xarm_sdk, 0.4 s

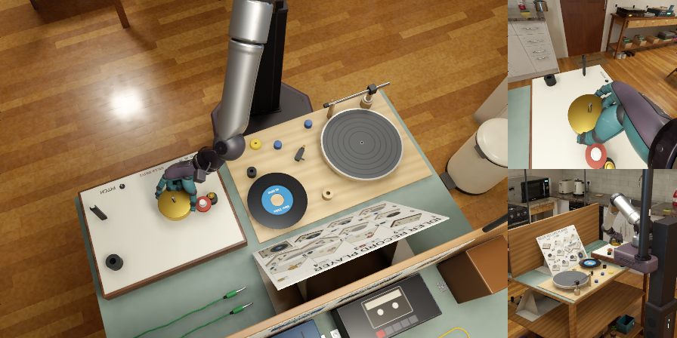R 636 -390 140, 45 -27 -85, -52 -86 0, 57, tips 15 -1 124, 15 96 126, 6 46 63, -10 43 56, -22 41 51. Base. Camera 1055 -263 1161, -42 8 -91, 20 98 0
arm.set_servo_cartesian([635.9, -390.1, 140.1, 180.0, -32.0, -31.1])
arm.set_gripper_position(509)
arm.move_thumb(14.9, -1.5, 124.5)
arm.move_index(15.1, 96.5, 125.7)
arm.move_middle(6.0, 45.5, 62.6)
arm.move_ring(-9.8, 43.2, 56.0)
arm.move_little(-21.8, 41.3, 50.9)
base.move(0.0, 0.0, 0.0)

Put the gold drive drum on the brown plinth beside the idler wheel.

arm.set_servo_cartesian([635.9, -392.0, 130.1, 179.9, -32.3, -31.1])
arm.set_gripper_position(375)
arm.move_thumb(17.0, 21.6, 125.1)
arm.move_index(16.1, 75.3, 127.5)
arm.move_middle(6.0, 45.5, 62.5)
arm.move_ring(-10.0, 43.4, 55.9)
arm.move_little(-21.1, 40.5, 51.6)
base.move(0.0, -0.2, 0.0)
